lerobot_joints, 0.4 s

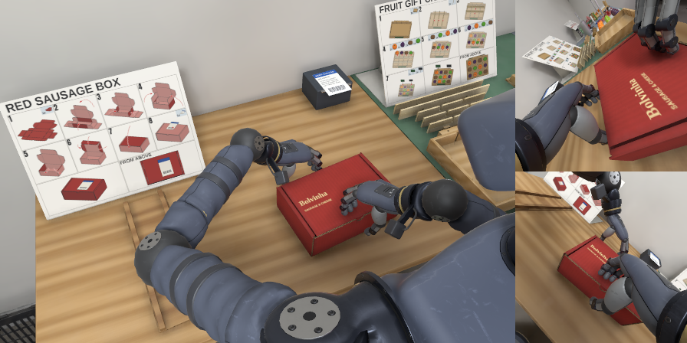R joints 13 25 -47 141 4 -88 40, 380 -40 87, 14 14 -98, 93 33 18, 48, tips 14 15 124, 21 79 125, 4 78 125, -12 80 122, -27 81 110. L joints 61 28 -73 80 95 -50 -43, 565 9 52, 3 -17 -98, -17 97 -17, 73, tips 15 -3 125, 21 -90 125, 4 -91 125, -12 -91 122, -27 -92 108. Torso joints 701. Base. Camera -54 317 832, 65 -20 -74, -34 -94 -4
{"right_j1.pos": 13.4, "right_j2.pos": 25.5, "right_j3.pos": -46.8, "right_j4.pos": 140.8, "right_j5.pos": 4.3, "right_j6.pos": -87.7, "right_j7.pos": 40.2, "right_grip.pos": 50, "right_thumb_x.pos": 14.4, "right_thumb_y.pos": 15.1, "right_thumb_z.pos": 123.8, "right_index_x.pos": 20.6, "right_index_y.pos": 79.1, "right_index_z.pos": 125.1, "right_middle_x.pos": 3.6, "right_middle_y.pos": 78.0, "right_middle_z.pos": 124.6, "right_ring_x.pos": -12.4, "right_ring_y.pos": 79.5, "right_ring_z.pos": 121.6, "right_little_x.pos": -27.2, "right_little_y.pos": 81.4, "right_little_z.pos": 109.6, "left_j1.pos": 61.3, "left_j2.pos": 28.2, "left_j3.pos": -72.5, "left_j4.pos": 79.9, "left_j5.pos": 95.0, "left_j6.pos": -50.2, "left_j7.pos": -43.4, "left_grip.pos": 76, "left_thumb_x.pos": 15.3, "left_thumb_y.pos": -2.9, "left_thumb_z.pos": 124.5, "left_index_x.pos": 20.9, "left_index_y.pos": -90.2, "left_index_z.pos": 125.0, "left_middle_x.pos": 3.9, "left_middle_y.pos": -90.9, "left_middle_z.pos": 124.9, "left_ring_x.pos": -12.1, "left_ring_y.pos": -90.7, "left_ring_z.pos": 121.9, "left_little_x.pos": -27.2, "left_little_y.pos": -92.4, "left_little_z.pos": 108.1, "t1.pos": 701.5, "forward.pos": 0.0, "left.pos": 0.0, "turn_left.pos": 0.0}

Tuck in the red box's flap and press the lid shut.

{"right_j1.pos": 13.0, "right_j2.pos": 25.7, "right_j3.pos": -46.9, "right_j4.pos": 140.4, "right_j5.pos": 4.1, "right_j6.pos": -87.0, "right_j7.pos": 40.2, "right_grip.pos": 51, "right_thumb_x.pos": 14.5, "right_thumb_y.pos": 14.9, "right_thumb_z.pos": 123.8, "right_index_x.pos": 20.5, "right_index_y.pos": 78.5, "right_index_z.pos": 125.0, "right_middle_x.pos": 3.6, "right_middle_y.pos": 77.1, "right_middle_z.pos": 125.6, "right_ring_x.pos": -12.3, "right_ring_y.pos": 79.5, "right_ring_z.pos": 121.6, "right_little_x.pos": -27.1, "right_little_y.pos": 81.3, "right_little_z.pos": 109.6, "left_j1.pos": 61.3, "left_j2.pos": 28.2, "left_j3.pos": -72.5, "left_j4.pos": 79.8, "left_j5.pos": 95.0, "left_j6.pos": -50.3, "left_j7.pos": -43.4, "left_grip.pos": 75, "left_thumb_x.pos": 15.6, "left_thumb_y.pos": -2.9, "left_thumb_z.pos": 124.6, "left_index_x.pos": 20.9, "left_index_y.pos": -90.4, "left_index_z.pos": 125.0, "left_middle_x.pos": 3.9, "left_middle_y.pos": -91.1, "left_middle_z.pos": 124.9, "left_ring_x.pos": -12.0, "left_ring_y.pos": -90.7, "left_ring_z.pos": 121.9, "left_little_x.pos": -27.2, "left_little_y.pos": -92.5, "left_little_z.pos": 108.0, "t1.pos": 701.4, "forward.pos": 0.0, "left.pos": 0.0, "turn_left.pos": 0.0}
